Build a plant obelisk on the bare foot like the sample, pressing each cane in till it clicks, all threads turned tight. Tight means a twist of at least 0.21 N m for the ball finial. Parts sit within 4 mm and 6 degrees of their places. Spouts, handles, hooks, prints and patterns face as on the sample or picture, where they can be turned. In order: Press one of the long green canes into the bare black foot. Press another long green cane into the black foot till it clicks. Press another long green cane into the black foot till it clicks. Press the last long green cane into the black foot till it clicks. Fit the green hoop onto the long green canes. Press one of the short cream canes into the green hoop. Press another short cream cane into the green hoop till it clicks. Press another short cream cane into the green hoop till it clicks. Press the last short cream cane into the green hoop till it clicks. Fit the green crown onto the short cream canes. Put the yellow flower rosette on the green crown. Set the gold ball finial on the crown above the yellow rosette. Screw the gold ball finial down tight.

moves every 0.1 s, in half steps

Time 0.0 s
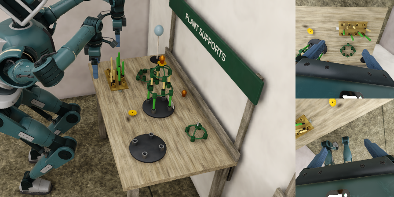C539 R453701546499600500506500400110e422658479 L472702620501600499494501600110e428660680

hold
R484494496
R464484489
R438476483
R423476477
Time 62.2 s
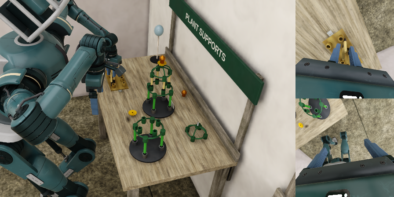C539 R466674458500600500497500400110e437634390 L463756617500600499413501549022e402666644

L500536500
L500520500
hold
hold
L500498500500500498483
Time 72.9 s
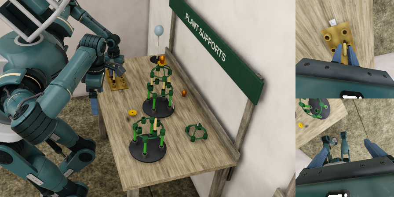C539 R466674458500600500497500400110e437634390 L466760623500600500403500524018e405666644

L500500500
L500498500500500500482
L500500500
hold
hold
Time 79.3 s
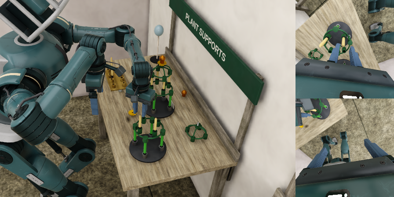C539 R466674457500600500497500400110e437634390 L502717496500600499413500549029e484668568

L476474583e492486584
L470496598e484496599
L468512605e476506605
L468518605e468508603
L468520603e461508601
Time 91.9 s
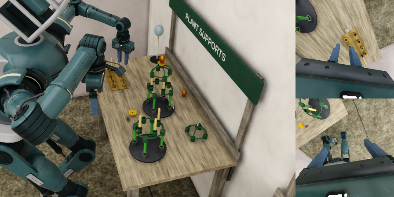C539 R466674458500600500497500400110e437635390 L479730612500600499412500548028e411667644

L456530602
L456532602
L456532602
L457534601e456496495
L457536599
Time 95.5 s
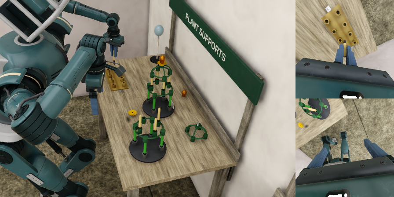C539 R466674458500600500497500400110e438634390 L467735636501600501413500548009e394663643

L536464396
L537468394
L537472394
L537474394
L537478394
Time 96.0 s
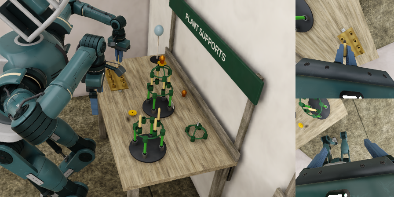C539 R466674458500600500497500400110e438634390 L476727608501600500413500548009e410666644

L535480393
L535482391
L538482390e610510473
L538484390500500500500
L537484392
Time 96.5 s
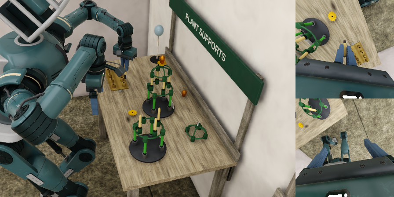C539 R466674458500600500497500400110e438634390 L485722580500600500413500548009e437670638

L537486392
L538488390
L538490390
L538490390e591494415
L537490392
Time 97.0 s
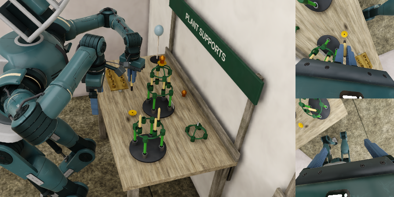C539 R466674458500600500497500400110e438634390 L494719551500600500412500548009e463671619

L535492391
L536496389
L538496390
L537498392
L536502396
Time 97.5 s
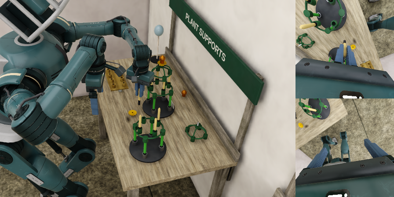C539 R466674458500600500497500400110e438634390 L503717522499600500412499548009e479670593

L529510415e524498417
L522514437e515498438
L510512467
hold
hold
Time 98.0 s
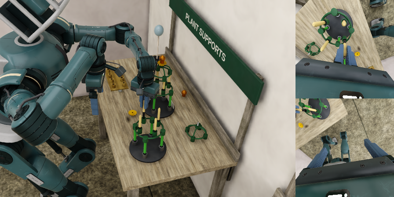C539 R466674458500600500497500400110e437634390 L507720508500600500413500548009e483670579

hold
hold
hold
L501504502
L501514502
L501524502500500498500
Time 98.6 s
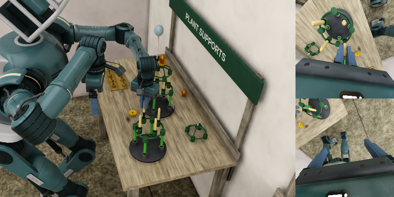C539 R466674458500600500497500400110e437634390 L507721509500600500413500548009e483671580

L500532500
L500534500
L500538500
L500536500
L500536500
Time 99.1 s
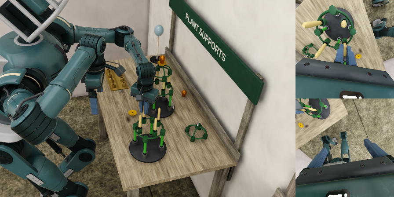C539 R466673458500600500497500400110e438634390 L507727509501600500412501548009e482675580

L500540500
hold
L500538502
L500536502
L500534502
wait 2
L500516500
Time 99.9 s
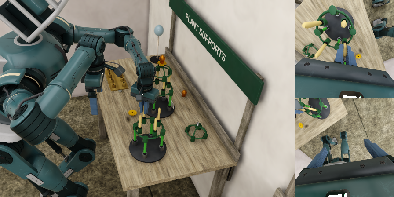C539 R465674458500600500497500400110e438635390 L507727509501600500413501548009e482675580

L500502500500500500519
L500500500
hold
hold
L500492500
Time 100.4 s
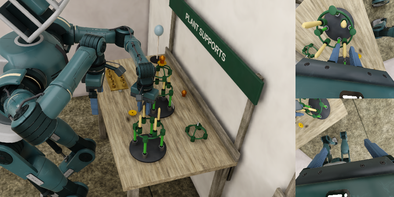C539 R466673458500600500497500400110e437634390 L507728508501600500413501548028e482675580

L500466500
L504436501500502500500
L516416504502512500500
L529414509501526502500
L554430515500534502500
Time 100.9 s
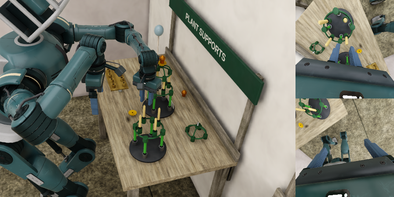C539 R466674458500600500497500400110e437634390 L510712509500600500417500556028e483667579

L571456520500538500500e501466486
L567490519502534500500
L550514514502528500500
L525520508500516500500
L509510504
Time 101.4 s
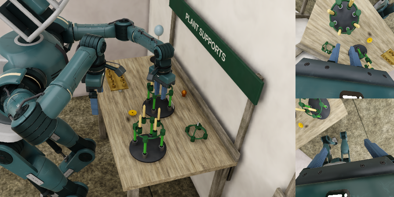C539 R466674458500600500497500400110e438634390 L524709513500600500434500575028e483664575

hold
hold
hold
L501500502
L501500504 B500500498
L501500506500498500500 B500501496
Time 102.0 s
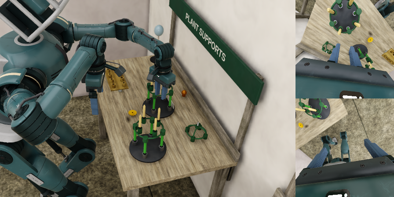C539 R466674457500600500497500400110e437634390 L524709514500600500434500576028e484664576

L500500508 B500501494
L499500512500498500500 B499501493
L499500514500496500500 B499500492
L498500516500496500500 B500501490
L500500518500496500500 B500501488
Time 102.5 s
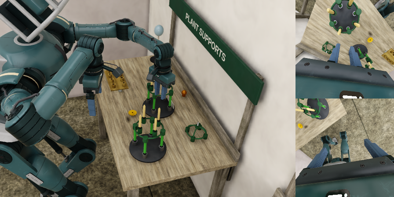C539 R464674456500600500494500400110e434634389 L524709513500600500434500576028e485664577

L501502521500494500500 B500501487
L501500523500494500500 B499501486
L500500525500494500500 B499502485
L499500529500494500500 B499502483
L499500531500492500500 B499502482
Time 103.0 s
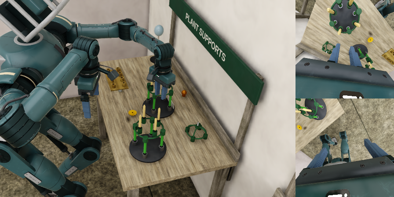C539 R461674453500600500489500401110e427634388 L524709514501600500435500576028e487665578

L499500531500492500500 B499501481
L500500533500492500500 B499501480
L500500535500492500500 B500502479
L499500537502492500500 B499502478
L499502539502490500500 B499502477
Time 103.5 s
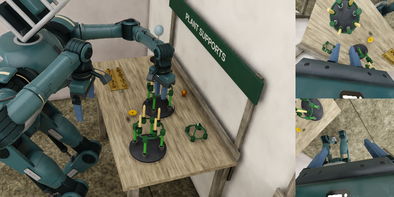C539 R456674449500600500482500402110e418634387 L524709514501600500435500576028e491666580

L499500539500490500500 B499502476
L499500539500490500500e491496535 B499503475
L500500541500490502500 B499503475
L500500541500490500500 B499502475
L500498541500490500500 B499502475
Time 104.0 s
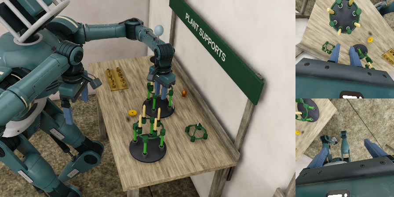C539 R450674445500600500473500404110e406635386 L524709513500600500434500576028e495666581

L500500541500490500500 B499502474
L498500543500490500500 B499502474
L497502545500490500500 B499502474
L500500543500490500500 B499503474
L500500541500490500500 B499503474
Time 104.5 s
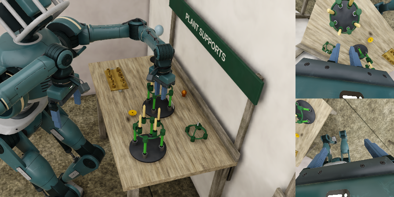C539 R443674441500600500464500407110e394635387 L524709513501600500435500576028e498667583

L500500541500490500500 B499502475
L498500541502490500500 B499502476
L498500541502490500500 B499502475
L499500539500490500500 B499502476
L499500539500490502500 B499502477
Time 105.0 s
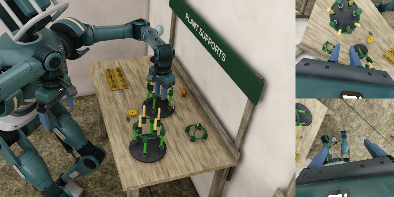C539 R436674438500600500456500410110e383635388 L524709513501600501435500576028e502667584

L499500537500492502500e489496534 B499502477
L500500535500492500500e488494532 B499502478
L500500533500492500500 B499502479
L500500533500492500500 B499502480
L500500533500492500500 B499502481
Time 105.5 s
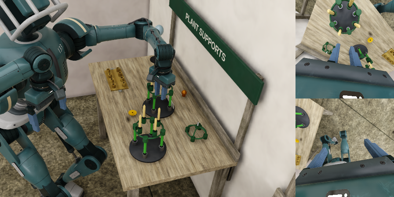C539 R430674435500600500449500414110e373634390 L524709513500600500435500576028e505667584

L501500529500492500500 B500502482
L500500527500494500500 B500502483
L500500525500494500500 B499501485
L499500522502494500500 B499501486
L499500520 B499501487
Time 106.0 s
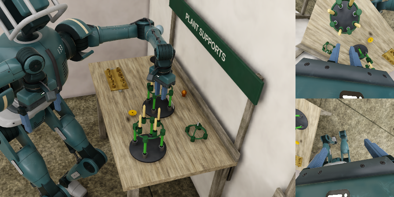C539 R425674434500600500444500417110e365634393 L524709513500600500435500576028e506667585

L500502516500496500500 B500501489
L500502516 B500501491
L501500515500496500500 B500501492
L501498511 B500501493
L500498508500498500500 B500500495
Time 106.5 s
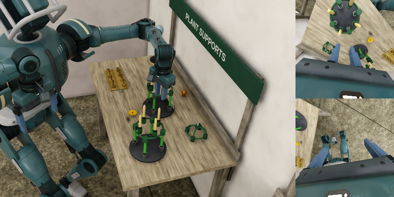C539 R423674434500600500441500419110e361634394 L524709513500600501435500576028e508667585

B500500497
L500500502
hold
hold
Le500492500
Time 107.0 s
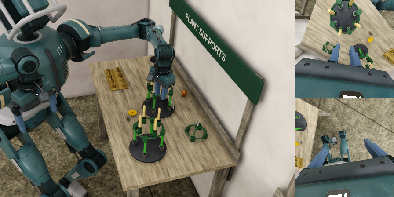C539 R423674433500600500441500419110e361634394 L524709513500600500435500576028e508667585

Re500496500 Le500476502
Le497466503
Le495460503
Le495460505
Le496462501
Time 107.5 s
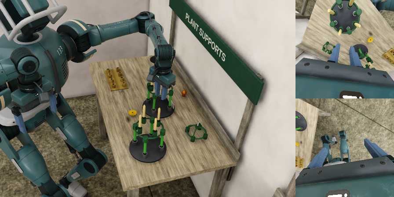C539 R423673433500600500441500419110e361635394 L524709513500600500435500576028e507659586

Le497464497
Le494462499
Le492458498
Le491456496
Le493466496
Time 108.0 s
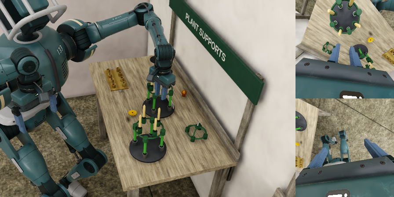C539 R422674433500600500441500419110e361634394 L524709513500600500435500576028e505649585

hold
hold
hold
L521516505500500500497
L543534511500500500497
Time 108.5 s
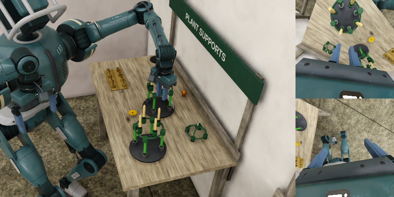C539 R422674433500600500441500419110e361634394 L527711513500600500435500576025e505647585

L562550515
L570556515
L576560519e511516480
L578562519
L578562517
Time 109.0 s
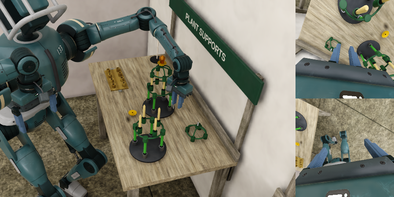C539 R422674433500600500441500419110e361634394 L546726517500600500435500576025e508652581

L576564517
L574564516
L572566516
L570568515
L565566514
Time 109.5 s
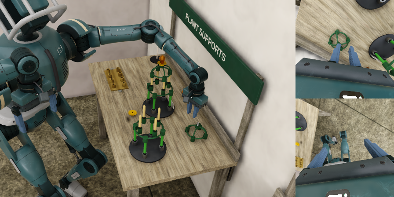C539 R422674433500600500441500419110e361634394 L565743522500600501435500576025e512662570

L549558512
L530546505498500500500
L514526501
hold
hold
hold
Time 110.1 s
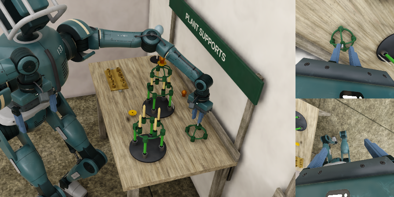C539 R422674433500600500441500419110e361634394 L570751523500600500435500576025e513670563

L510508502
L518516502
L514526501
L506530499500500500489
L502530500
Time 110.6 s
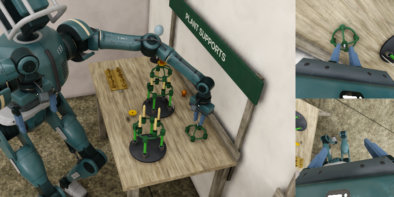C539 R422674433500600500441500419110e361634394 L573755523500600500435500576024e513674559

L500526500
L500518500
hold
hold
L500500500500500498486
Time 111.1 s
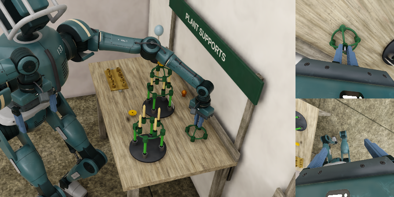C539 R422674433500600500441500419110e361634394 L573759523500600500435500576014e512677558

hold
L500500500500500500500
hold
hold
hold
